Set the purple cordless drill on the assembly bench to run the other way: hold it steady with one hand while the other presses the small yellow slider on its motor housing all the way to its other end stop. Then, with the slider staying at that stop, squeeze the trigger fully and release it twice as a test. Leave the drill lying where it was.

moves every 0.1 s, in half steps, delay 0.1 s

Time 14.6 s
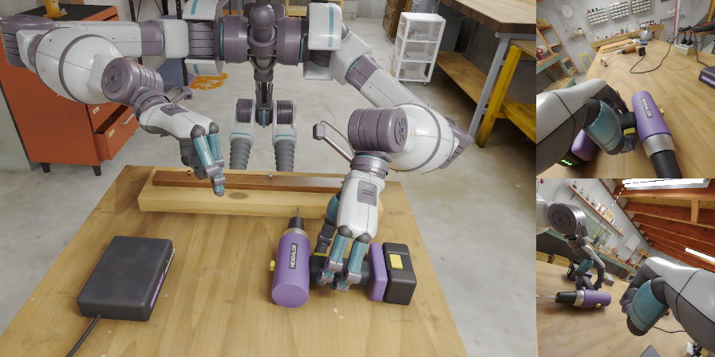C534 R479593383536584459556445438000t530555600i526560654m509554593e355563492 L526620367467594489497511599049t522475652i530407654m506404654e619617476

L498498500m501511498
L496500499t501483497i500514498m500508499
Lt501494499i500504499m500502499
Lt500499500i500498500m500498500
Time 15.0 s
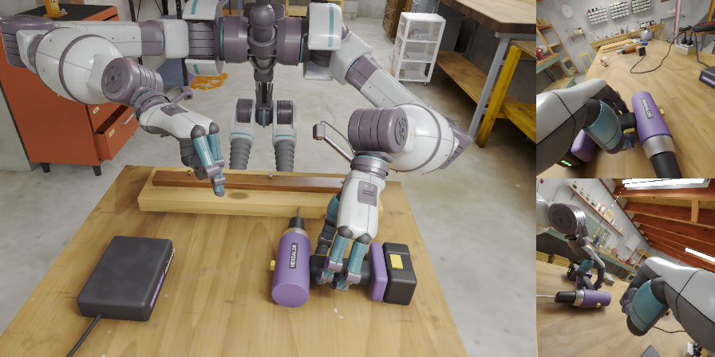C534 R479593383536584459556446438000t530555600i526560654m509554593e355563492 L526620367467594489497510599046t522474653i530410654m506406654e619617476

R500500500 Lt501500500
L498500500i500498500m500498500
Lt501499500i500499500m500499500
Lt501500500i500498500m500497500
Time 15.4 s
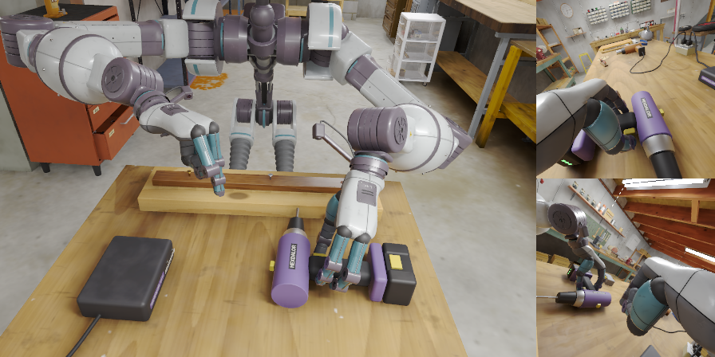C534 R479593383536584459556445438000t530555600i526560654m509554593e355563492 L526620367467594489497510599053t521477653i530406654m506403654e619617476

Lt501506500i500494500m500494500
Lt501507500i500493500m500493500
Lt501507500m500496500
Lt500504500i500498500m500500501
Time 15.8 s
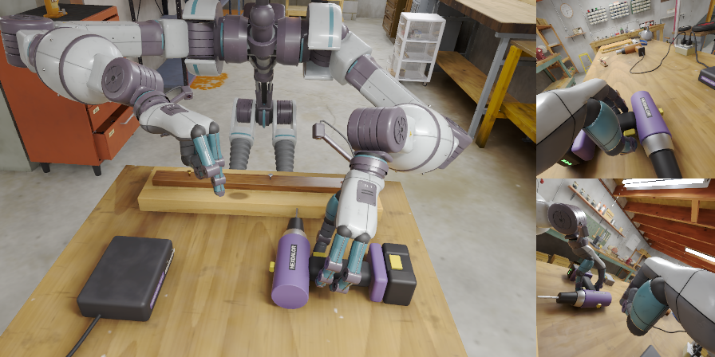C534 R479593383536584459556445438000t530555600i526560654m509554593e355563492 L526620367467594489498510599063t522482653i530401654m505397654e619617476

Lt499501500m500502500
Lt499496500i500502500m500501500
Lt500492500i500505500m500504500
Lt500490500i500509500m500507500
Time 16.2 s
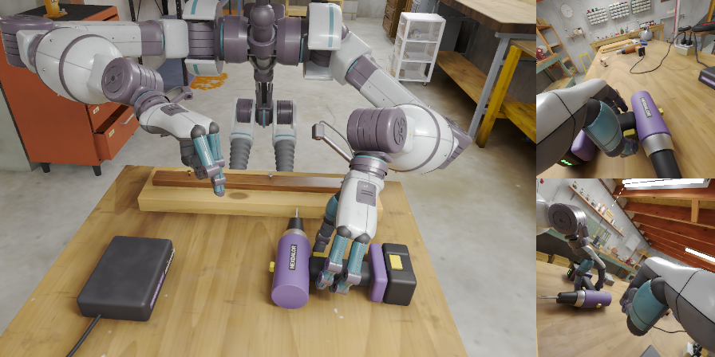C534 R479593383536584459556446438000t530555600i526560654m509554593e355563492 L526620367467594489497511599067t521485653i530399654m506397654e618617476

Lt500489500i500511500m500510500
Lt500502500i500511500m500511500
Lt500498500i500502500m500501500
Lt501487498i500507499m500503499
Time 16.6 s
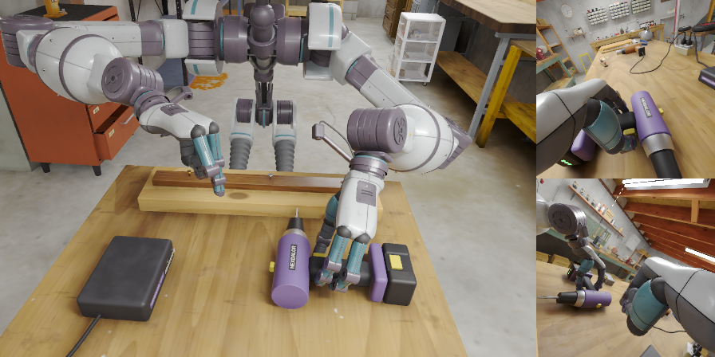C534 R479593383536584459556446438000t530555600i526560654m509554593e355563492 L526620367467594489497511599054t521479654i530407655m505404655e618617476

Lt502473495i499511497m500503498
Lt502472494i499514497m501506498
Lt502474494i499518496m501511497
Lt502476495i500518497
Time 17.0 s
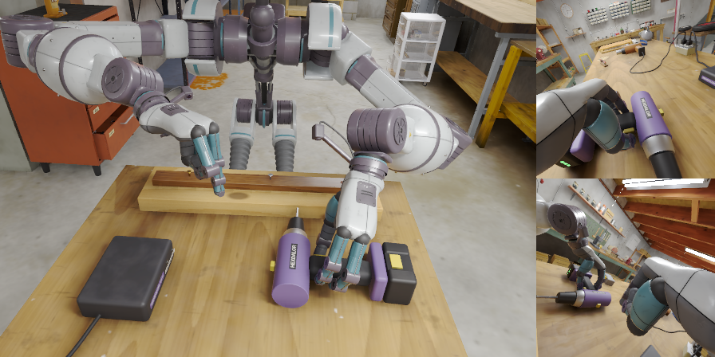C534 R479593383536584459556446438000t530555600i526560654m509554593e355563492 L526620367467594489497511599046t522473653i530409654m506405654e619617476

Lm500511498
hold
Lt501480496i500514497m500508499
Lt501492499i500505499m500503499
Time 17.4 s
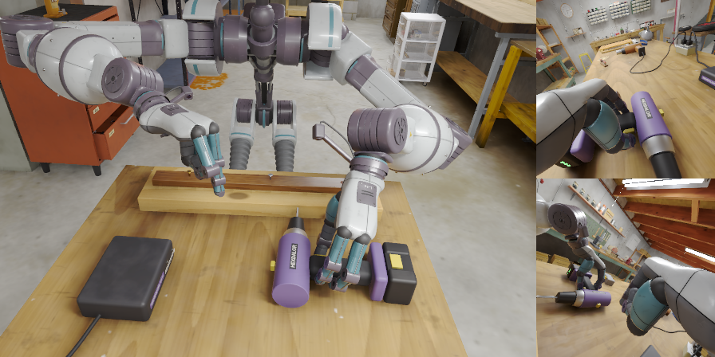C534 R479593383536584459556446438000t530555600i526560654m509554593e355563492 L526620367466594489497510599045t521474653i530410654m506407654e619617476

Lt501500500i500499500m500499500
Lt500501500
Li500499500m500499500
Lm500499500
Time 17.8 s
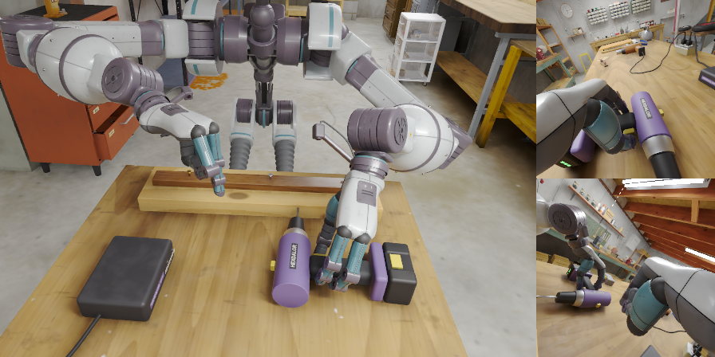C534 R479593383536584459556446438000t530555600i526560654m509554593e355563492 L526620367467594489498510599051t521478653i530408655m506405654e619617476

Lt501499499i500498499m500498499
Lt501504500i500494500m501494500
Lt501507500i500491500m501491500
Lt501507500m500494500
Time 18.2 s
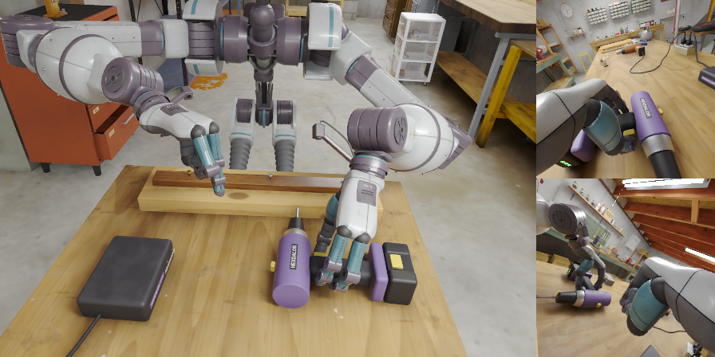C534 R479593383536584459556445438000t530555600i526560654m509554593e355563492 L526620367467594489498510599057t521481653i530405654m506402654e619617476

Li500497500m500498500
Lt500501500m499502500
Lt500501500i500499500m500501500
L502492502t500504500i500495500m500496500
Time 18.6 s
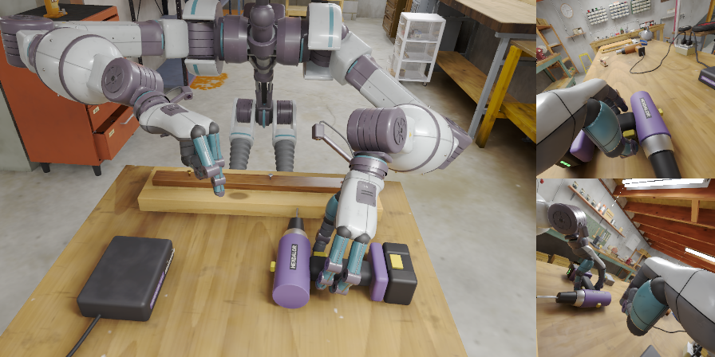C534 R479593383536584459556446438000t530555600i526560654m509554593e355563492 L526620367467594489497511599069t521487653i530398655m506397654e618617476

L507484503t500507500i500492500m500492500
L511466506t500510500i500490500m500489500
L518448508t500511500i500489500m500489500
L526426517t500512500i500489500m500489500
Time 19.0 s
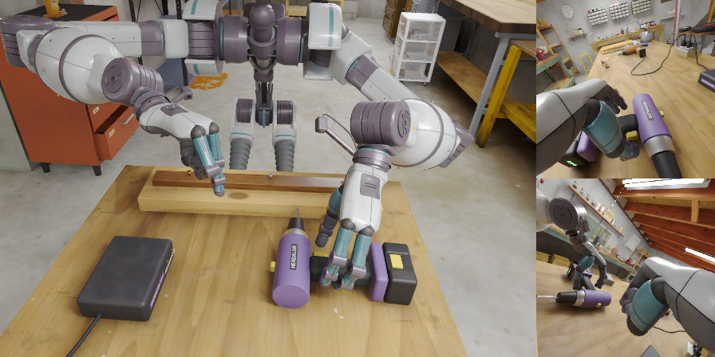C534 R479593383536584459556446438000t530555600i526560654m509554593e355563492 L528615368467594489497511599086t521495653i530389655m506388654e619616476

L532412526t500512500i500489500m500489500e523456501
L532406536t500510500m500489500e525452503
L529408539t500510499i500491499m500490500e526454505
L524432534e517468504
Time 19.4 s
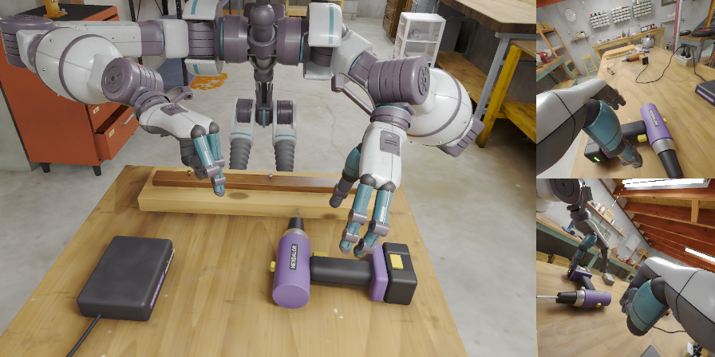C534 R479593383536584459556445438000t530555600i526560654m509554593e355563492 L534597374467594489497511599114t521509653i530376655m506374655e623608476

L513458524
L506482511
L503494503
hold
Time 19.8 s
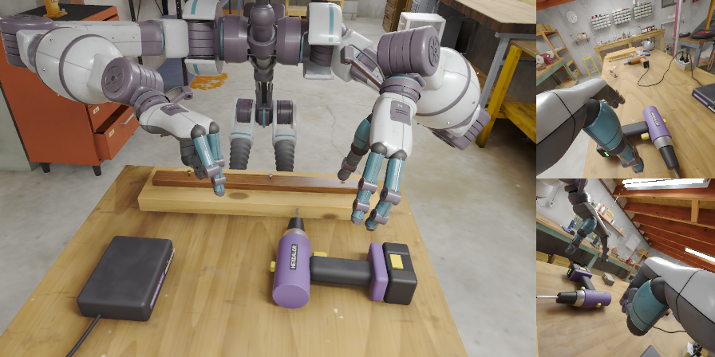C534 R479593383536584459556446438000t530555600i526560654m509554593e355563492 L537589378467594489497511599119t521514652i530370654m506370654e626604477

hold
hold
hold
hold
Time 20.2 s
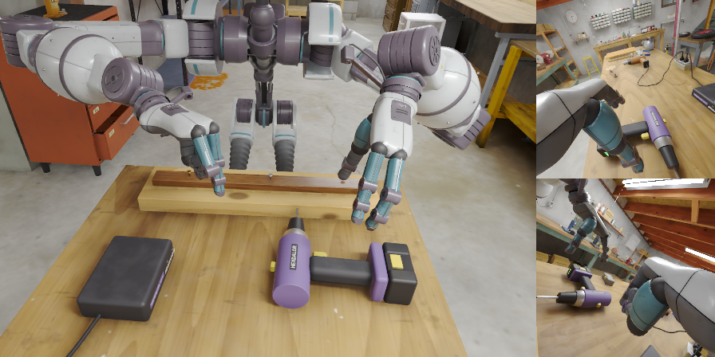C534 R479593383536584459556445438000t530555600i526560654m509554593e355563492 L537589378467594489497511599119t521514652i530370654m506370654e626603477

hold
hold
hold
hold
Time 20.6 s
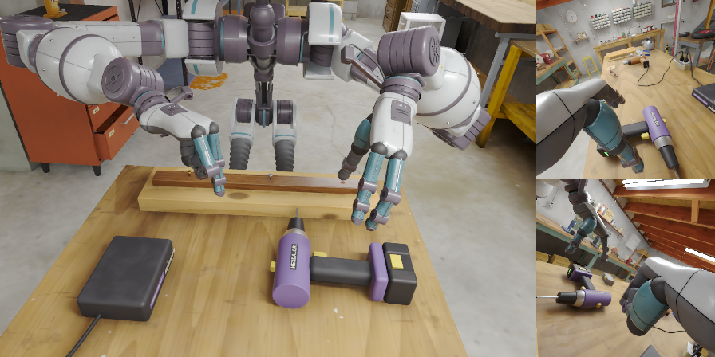C534 R479593383536584459556446438000t530555600i526560654m509554593e355563492 L537589378467594489497511599119t521514652i530370654m506370654e626603477

done
